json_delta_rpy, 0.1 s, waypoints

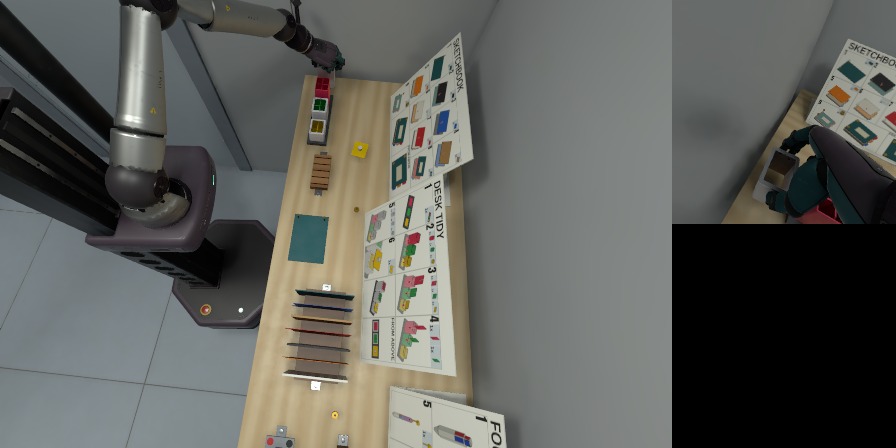R 452 566 97, 1 31 -95, 100 -2 1, 54, tips 15 11 124, 24 80 125, 6 80 125, -10 40 61, -21 40 55. Base. Camera 481 -316 881, 1 36 -93, 100 1 1

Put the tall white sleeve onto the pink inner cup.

{"arm": {"position": {"x": -1.3, "y": -8.7, "z": 71.3}, "rotation": {"roll": -0.1, "pitch": 0.6, "yaw": 7.6}, "grip": 0.40, "thumb": {"thumb_x": 1.2, "thumb_y": 10.1, "thumb_z": -0.9}, "index": {"index_x": -0.6, "index_y": -5.9, "index_z": -0.9}, "middle": {"middle_x": 0.1, "middle_y": -5.0, "middle_z": -1.0}, "ring": {"ring_x": 0.0, "ring_y": 0.0, "ring_z": -2.1}, "little": {"little_x": 0.6, "little_y": 1.0, "little_z": -2.0}}, "base": {"forward": -0.4, "left": 0.2, "turn_left": 0.0}}
